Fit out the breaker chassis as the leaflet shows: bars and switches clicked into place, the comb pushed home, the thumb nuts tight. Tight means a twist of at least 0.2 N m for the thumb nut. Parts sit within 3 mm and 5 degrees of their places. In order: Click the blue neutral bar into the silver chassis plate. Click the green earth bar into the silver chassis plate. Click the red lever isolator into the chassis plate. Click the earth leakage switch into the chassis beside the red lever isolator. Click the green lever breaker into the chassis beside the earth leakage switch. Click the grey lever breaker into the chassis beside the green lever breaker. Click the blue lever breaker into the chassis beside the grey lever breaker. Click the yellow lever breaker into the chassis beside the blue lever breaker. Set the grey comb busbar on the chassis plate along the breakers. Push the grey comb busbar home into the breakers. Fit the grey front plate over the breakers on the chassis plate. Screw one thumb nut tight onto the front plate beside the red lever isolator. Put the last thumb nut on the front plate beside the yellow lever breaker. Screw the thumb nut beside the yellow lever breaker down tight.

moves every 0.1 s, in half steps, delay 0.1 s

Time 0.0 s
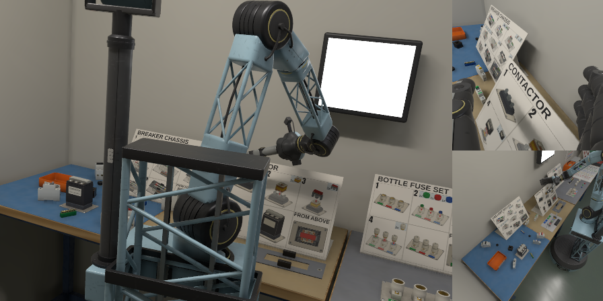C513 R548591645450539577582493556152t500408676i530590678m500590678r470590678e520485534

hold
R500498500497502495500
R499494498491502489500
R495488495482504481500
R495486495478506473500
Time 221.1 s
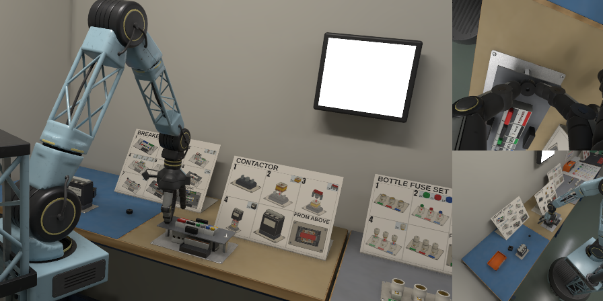C513 R464649614500600500513500599018t500478675i530606671m500520677r470606671e428493546

R500498500500568500500
R500498500500544500500
Rt500533483i500496502
hold
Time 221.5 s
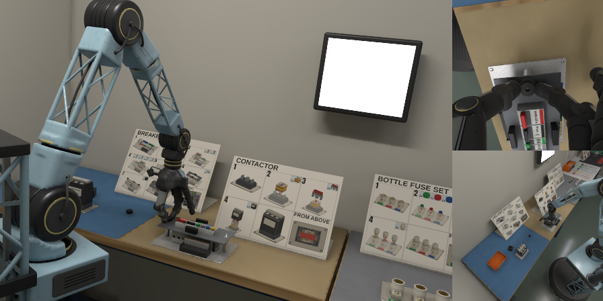C513 R464649614500600500553500585018t500478675i530598675m500520677r470598675e426493548

hold
R499496502t500518493i500500499m500473488
R498494501t500500501i500502499m500499500
R495490503t500499500m500501500
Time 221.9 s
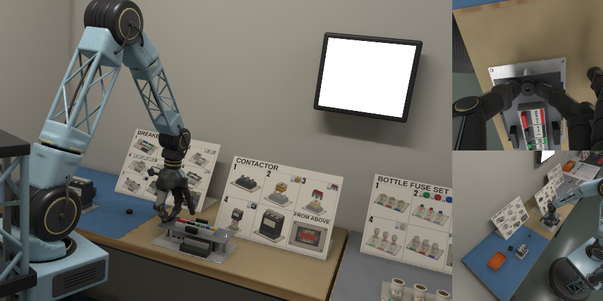C513 R464649614500600500554500584018t500478675i530595676m500520677r470598676e426493548

R493482502
R493474502t500500499
R493468504t500499499m500500499
R487460511t500494500i500512493m500506500r500512493
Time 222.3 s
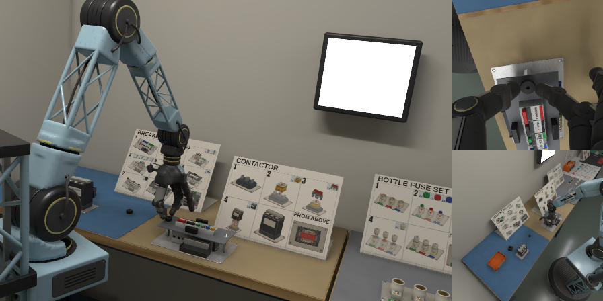C513 R463645614500600500554500584021t500477675i530597675m500521677r470598676e424492546

R478456521502500501500t500490501i500517490m500510501r500516491
R455470544504498499500t500487501i500519488m500513501r500516490
R434490567505496497500t500486501i500515490m500513501r500513491
R422506580505494497500t500486500i500512491m500513500r500510492
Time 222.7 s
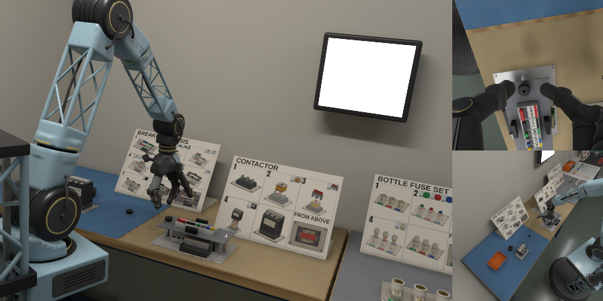C513 R456638621501600502553498584041t500467676i530614665m500531678r470613667e420490543

R419512584t500486500m500513500r500509492
R422518580502496501500t500488500i500504496m500512500
R423526578i500502498r500505496
R425534579499496502500m500504500
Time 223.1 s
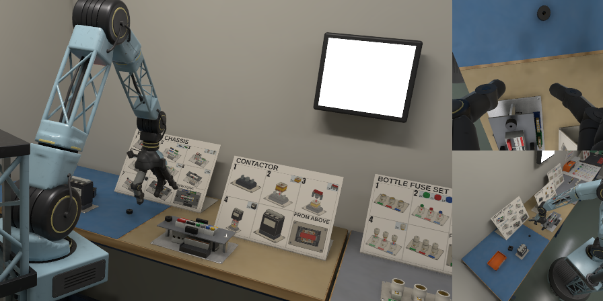C513 R442640635502600503551496586067t500454676i530623658m500544678r470619662e417492552

R428536576499496502500
R438536566498496501500r500505496
R450532553498496501500
R465524538498498501500r500502498
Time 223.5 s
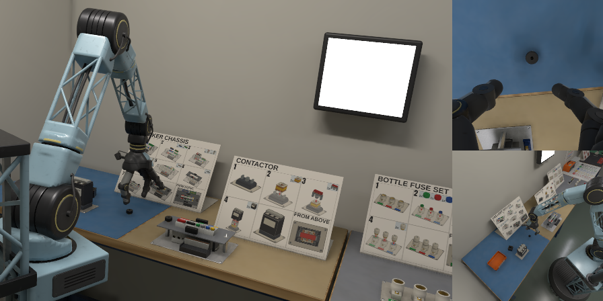C513 R426648652501600501549499587075t500450676i530624657m500548678r470623658e414499566

R475518524
R486508513
hold
hold
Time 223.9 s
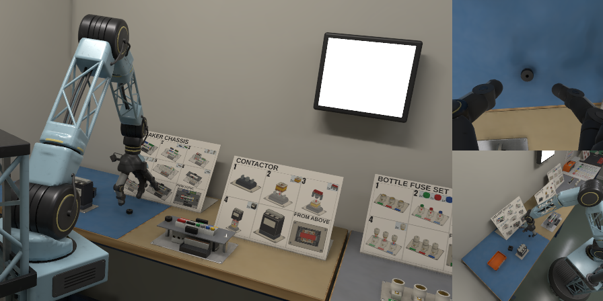C513 R421652657501600500548500588075t500450676i530624657m500548678r470625657e413503573

R502500499
hold
hold
R500520500499498502500t500504500m500497500
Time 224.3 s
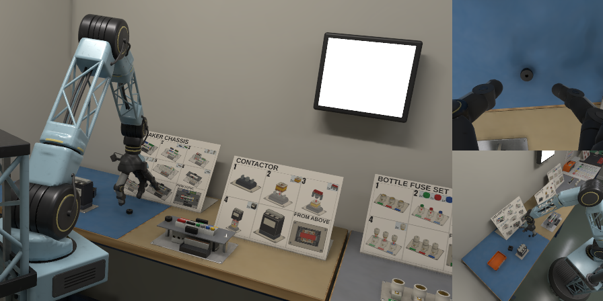C513 R422652657500600500548500588075t500450676i530624657m500548678r470625657e413503572

R498542499t500507500m500493500
R501554498t500510500m500490500
R499550498t500512500m500488500
R499538498t500512500m500488500
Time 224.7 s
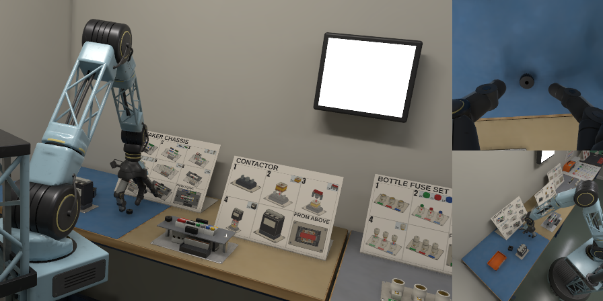C513 R421658657500600500547501588064t500455676i530624657m500543678r470625657e414506576

R500526500t500512500m500488500
R500512500t500512500m500488500
R501504498t500512500m500488500
Rt500513500m500488500
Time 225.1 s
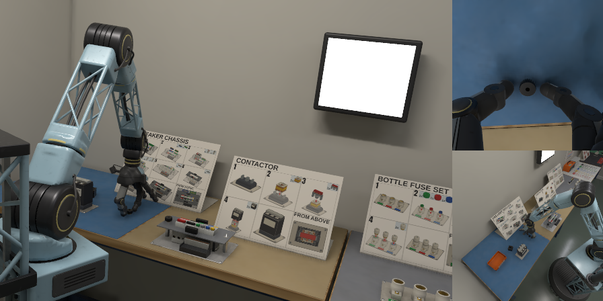C513 R421664656499600500547501588039t500467676i530624657m500529678r470625657e415508580

Rt500513500m500495500
R501506502t500506500m500495500
Rt500507498m500491497r500499501
Rt500520492i500494505m500470486r500495504
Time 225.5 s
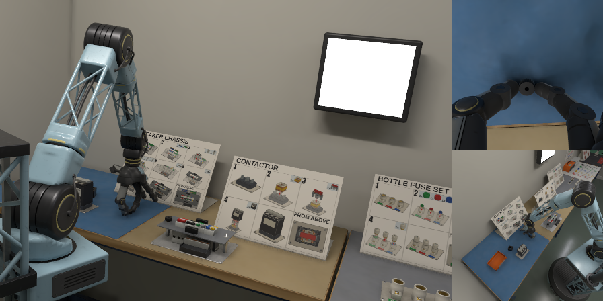C513 R421664656499600499547501588023t500475677i530624657m500521679r470625657e415508580

Rt500532484i500493506m500455473r500493506
Rt500536481i500493506m500453469r500493506
Rt500536481i500492506m500451468r500492506
R502504501t500535482i500492506r500492506
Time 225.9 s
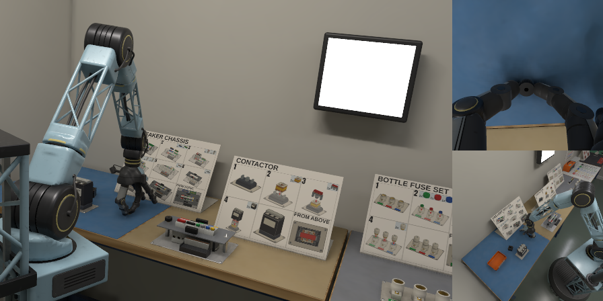C513 R421664656499600499547501588018t500476675i530619662m500518677r470619662e415509580

Ri500492506r500492506
Ri500492505r500492505
Ri500492505r500492505
R502500501i500493504r500493504
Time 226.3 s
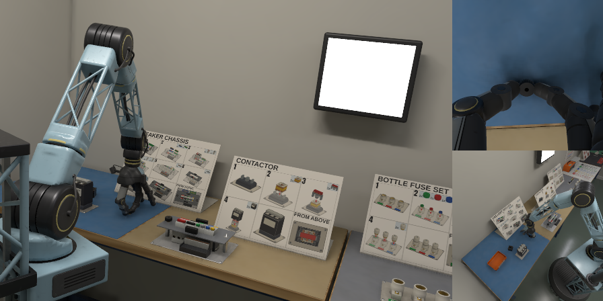C513 R421664656499600499547501588018t500477675i530608670m500518677r470608670e415508580

R504476499i500492504r500493504
R510450492502498499500
R534436474509492496500i500494503r500495503
R565442453517486492500t500534483i500494502r500496502
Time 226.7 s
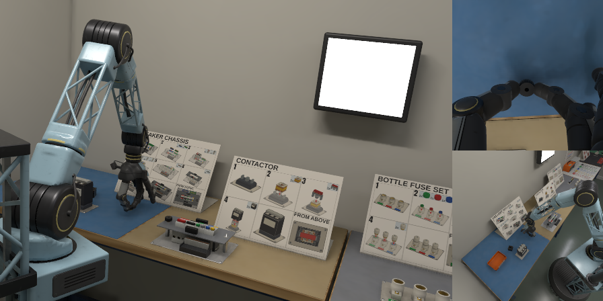C513 R422660656500600500547500588018t500477675i530600674m500518677r470601674e415506576

R584454442519482491500
R588460437517482490500
R590466437515482490500
R592466436513482489500
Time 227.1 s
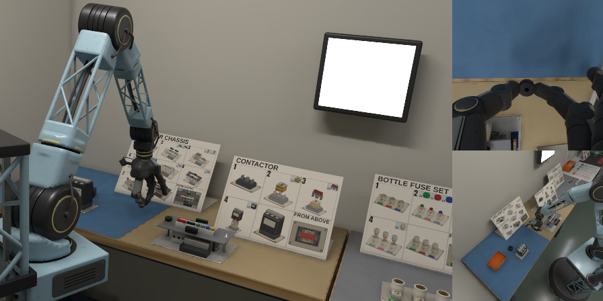C513 R437649646505599513536486592018t500477675i530594676m500518677r470597676e418496559

R592468436509482488500m500450467r500499500
R592470436505484489500
R592474438503484490500
R593476438501482490500r500498501
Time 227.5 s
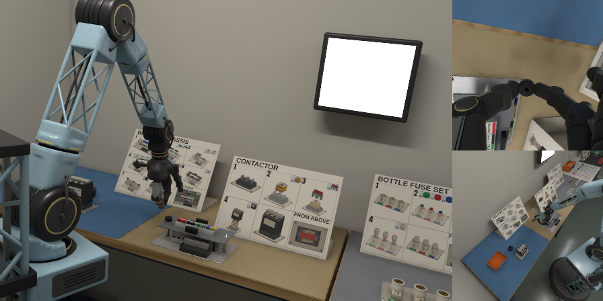C513 R458642631511597522521476595018t500477675i530594676m500518677r470596676e421490544

R594478436496482491500
R593480438492482492500
R595484439489482493500
R595490439488482497500
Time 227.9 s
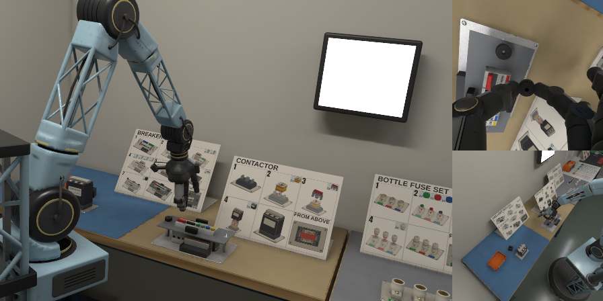C513 R478638619513597521507478597018t500477675i530594676m500518677r470595677e425488535

R596496437485482500500
R598502437482482504500
R595510439479482507500
R593514440478482511500
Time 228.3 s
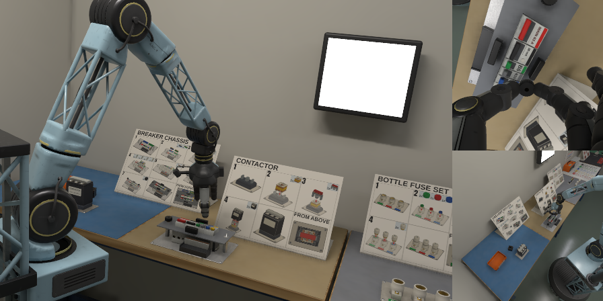C513 R497637606510599513494488599018t500477675i530594676m500518677r470594677e433490532

R583516448480484511500
R567518458485488510500
R545520473490492506500
R527518485493496502500
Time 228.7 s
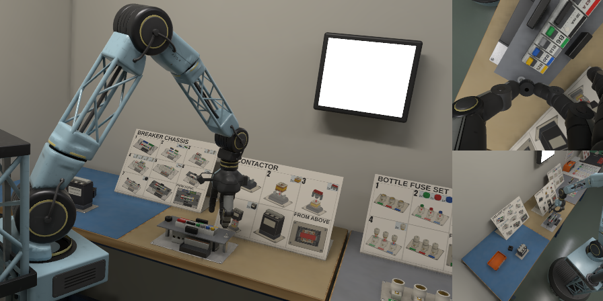C513 R513641596501600501484499599018t500477675i530594676m500518677r470594677e447495534

R513512491496498501500
hold
hold
hold
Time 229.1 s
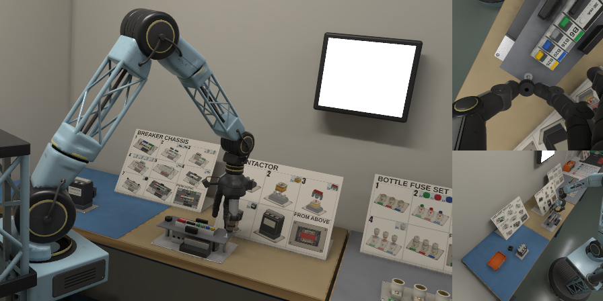C513 R515643594500600499482501598018t500477675i530594676m500518677r470594677e451497535

hold
hold
R498508501502500501500
R497516503504500501500
R499520504
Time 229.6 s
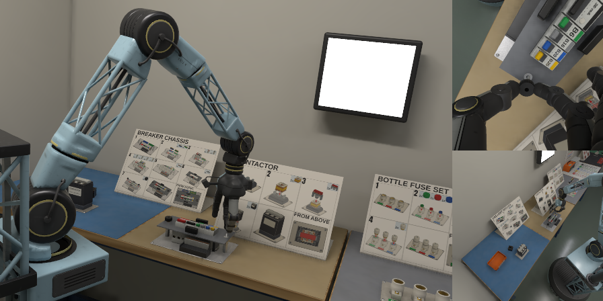C513 R515643594500600499482501598018t500477675i530594676m500518677r470594677e451497535

R499516502
R499514502
R500514500
R500512500
